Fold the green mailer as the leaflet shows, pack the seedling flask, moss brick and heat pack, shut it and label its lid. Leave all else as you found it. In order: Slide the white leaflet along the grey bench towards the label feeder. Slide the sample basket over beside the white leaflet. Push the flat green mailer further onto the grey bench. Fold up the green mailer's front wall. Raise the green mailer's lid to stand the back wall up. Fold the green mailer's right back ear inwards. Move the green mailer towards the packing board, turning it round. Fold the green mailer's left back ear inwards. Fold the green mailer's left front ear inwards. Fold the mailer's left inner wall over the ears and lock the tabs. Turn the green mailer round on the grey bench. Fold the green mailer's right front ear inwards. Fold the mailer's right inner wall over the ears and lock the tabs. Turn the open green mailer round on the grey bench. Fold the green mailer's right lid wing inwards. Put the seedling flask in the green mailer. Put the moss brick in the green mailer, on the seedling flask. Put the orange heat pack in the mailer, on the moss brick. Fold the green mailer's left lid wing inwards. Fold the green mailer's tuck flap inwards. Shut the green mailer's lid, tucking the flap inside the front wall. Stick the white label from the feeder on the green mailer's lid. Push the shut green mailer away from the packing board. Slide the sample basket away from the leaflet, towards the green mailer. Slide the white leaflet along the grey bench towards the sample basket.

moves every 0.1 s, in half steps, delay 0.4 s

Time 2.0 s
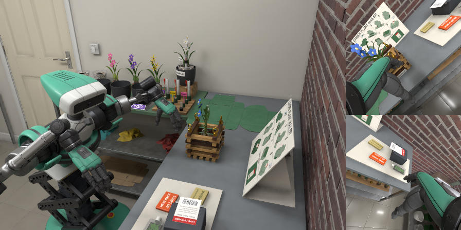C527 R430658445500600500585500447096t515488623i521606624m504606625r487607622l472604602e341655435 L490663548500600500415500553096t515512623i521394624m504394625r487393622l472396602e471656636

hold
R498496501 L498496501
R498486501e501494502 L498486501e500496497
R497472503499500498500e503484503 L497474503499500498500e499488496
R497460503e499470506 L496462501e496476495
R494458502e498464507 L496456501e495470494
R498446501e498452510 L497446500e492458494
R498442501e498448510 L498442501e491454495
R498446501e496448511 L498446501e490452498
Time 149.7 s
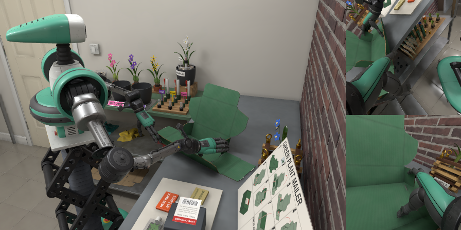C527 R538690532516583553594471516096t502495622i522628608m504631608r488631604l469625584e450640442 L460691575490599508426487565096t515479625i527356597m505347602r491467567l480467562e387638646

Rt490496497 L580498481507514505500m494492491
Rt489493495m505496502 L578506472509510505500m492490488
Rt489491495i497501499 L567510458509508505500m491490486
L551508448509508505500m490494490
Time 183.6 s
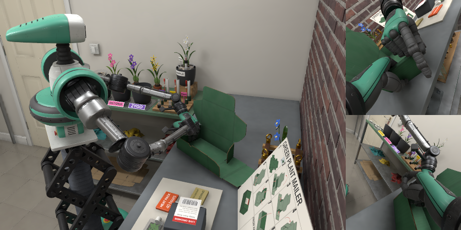C527 R500685553489595530479468592000t533578594i529610621m505540563r490538559l478537555e464637451 L518692565511598481450522584003t515462623i521444625m505444623r487445621l473444609e424632615

R502530499 L503508500t500468483r501506497
R502534499m499500503 L503510500
hold
R500534497t499500500
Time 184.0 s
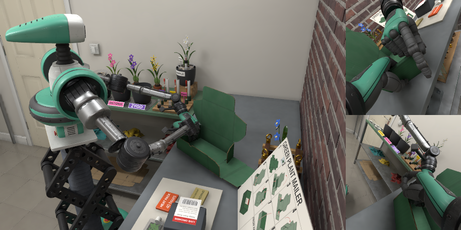C527 R500685553489595530479468592000t533578594i529610621m506540563r490538559l478537555e464637452 L518692565511598481450522584003t515462623i521444625m505444623r487445621l473444609e424632615

hold
Rm500499504
hold
Rt501500500m500499505 Lt499483493i500510496m500506497r500503499l501502499
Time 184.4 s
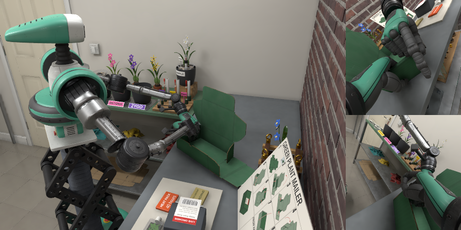C527 R500685553490594531479467592000t533578595i529610621m505541562r490538559l478537555e464637452 L518692565511598481450522584003t515462623i521444625m505444623r487445621l473444609e424633614

Lt500501500i500501500m500501500r500501500l500500501
Li500499500m500499500r500499500l500499500
Rm501500504 Lt500501500i500498500m500498500r500498500l500498500
Lt500501500i500498500m500498500r500497500l500497499
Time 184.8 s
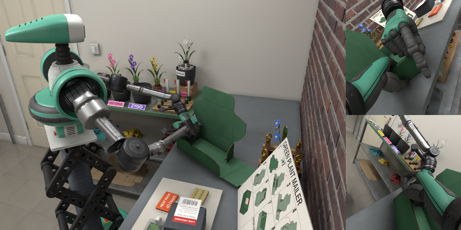C527 R500685553490594531479467592000t532578595i529610621m505540562r490538559l478537555e464637452 L518692565511598481450522584003t515462623i521444625m505444623r487445621l473444609e424633614

Lt500502500i500497500m500497500r500497500l500497500
Lt500509500i500493500m500492501r500490500l500490500
Rm500499502 Lt500510500i500493500
Lt500506501m499495501l500492500
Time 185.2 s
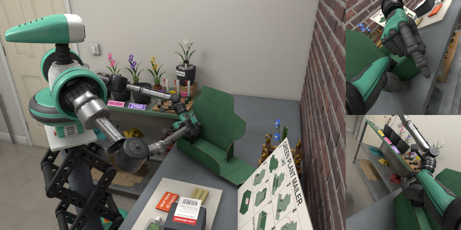C527 R500685553490594532479467592000t533578595i529610621m505540564r490538559l478537555e464637452 L518693565511598481449522583007t515465623i521442625m505443623r487443621l472443609e424633614

Li500497500m499498501
hold
hold
Rm500500502 Lm500499500
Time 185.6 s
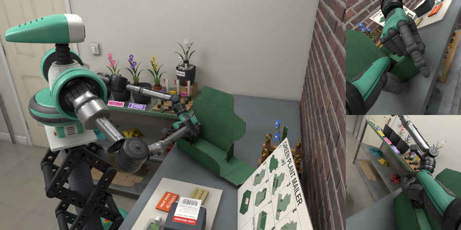C527 R500685553490594532478467592000t533578595i529610621m506540564r490538559l478537555e464637451 L517693565511598481449522583021t515472623i521436625m505435624r487435621l472434609e424633614

hold
Rm500500501 L508504504
L508506504
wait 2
R502514499 Lt500505500i500496500m500496500r500496500l500496500
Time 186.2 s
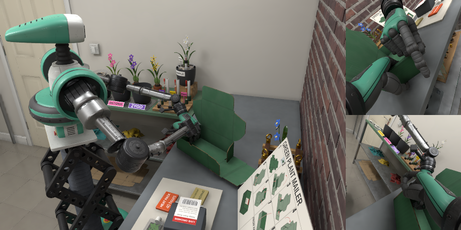C527 R500685553490594532479467592000t533578595i529610621m505540564r490538559l478537555e464637452 L518693565511598481449522583026t515474624i521433625m504433625r487433621l472431609e424633614

R502494496493500504500 L504500502t500507500i500495500m500495500r500494500l500494500
R508470488490508503500 L504478502t500508500
R516448479487516500500 L501450502t500507500
R523436465482524497500m500500499 L497422500t500502500e498466538
R525436459479528496500 L492412499500498500500t500499500
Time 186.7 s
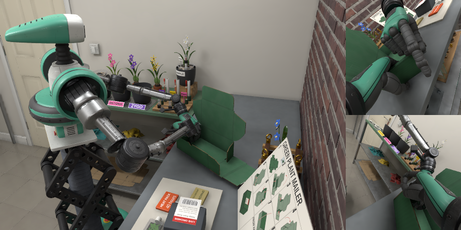C527 R500685553490594531479467592000t533578595i529610621m506540564r490538559l478537555e464637451 L518693565511598481449522583027t515474624i521432625m504432625r487432621l472430609e424633614

R529440456478530495500 L487418497501490502500t500498500
R530444455479532496500 L482432491504482505500
R527452454482534497500 L480454488506474508500
R520458455485536497500 L477472485506468508500
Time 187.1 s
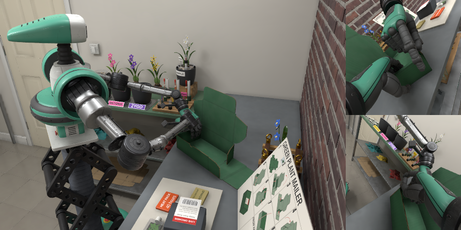C527 R503679550491596525486474595000t533578595i529610621m506540565r490538559l478537555e465631447 L519687566511598481449522583038t515481624i521428625m504428625r487427621l472425609e424630618

R510468456490536498500 L476484481506466508500e497458525
R506476457496538498500 L475486479508466509500
R499486457500538500500 L476484481506466511500
R496490460502538499500 L478486482506464511500
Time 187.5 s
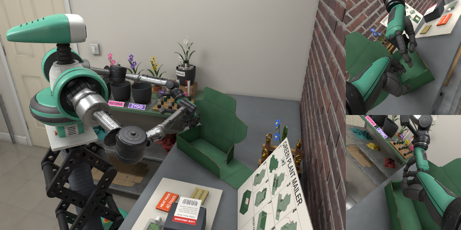C527 R510666539499600510510491599000t533578595i529610621m506540564r490538559l478537555e464619440 L516670565511598485440518578037t515479624i521428625m504428625r487427621l472425609e423622628

R494492461502538499500 L478486482508464509500
R494492461504538499500 L479486484506466508500
R494492461504538499500 L487490490504478505500
R494492461504538499500
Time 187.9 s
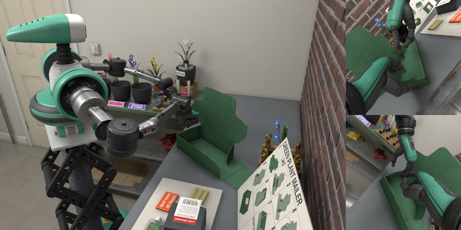C527 R511661531502600505532495595000t533578595i529610621m506540564r490538559l478537555e460607433 L511668561508599492424511564037t515479624i521428625m504428625r487427621l472425609e423614631

R492492462503538500500 L499500498501498502500
R495492465503536500500
R497494477503524500500
hold
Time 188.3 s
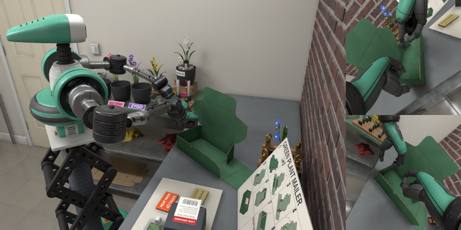C527 R511660523505600506556493582000t533578595i529610621m506540564r490538559l478537555e453592428 L507665559504600498410504544037t515479624i521428625m504428625r487427621l472425609e424610631

R499500498500502500500
hold
hold
hold
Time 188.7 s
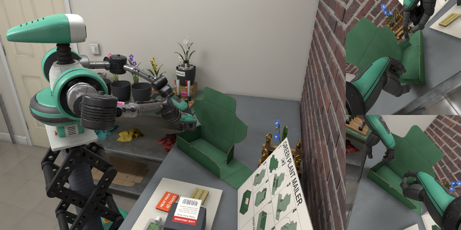C527 R510658515507600506575490565000t533578595i529610621m506540564r490538559l478537555e448583427 L507665558503600499410503542037t515479624i521428625m504428625r487427621l472425609e424610630

hold
hold
L497498500
L494496499
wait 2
